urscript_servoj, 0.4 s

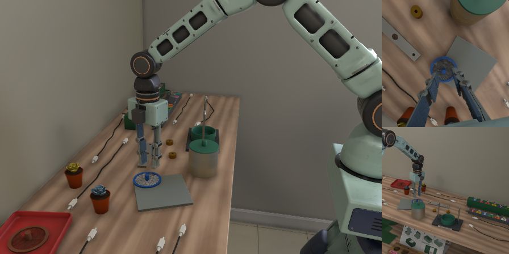R joints 3 43 3 86 -2 51 -75, 592 -9 932, -1 1 -100, -97 26 1, 34. Torso joints 394. Base. Camera 267 733 1391, 24 -88 -40, -96 -28 3
servoj([0.0534, 0.7570, 0.0489, 1.5001, -0.0297, 0.8924, -1.3064])
rq_move(192)
set_torso([0.394])
set_base([0.000, 0.000, 0.0000])

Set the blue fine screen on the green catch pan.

servoj([0.0479, 0.7843, 0.0468, 1.4853, -0.0322, 0.8814, -1.2990])
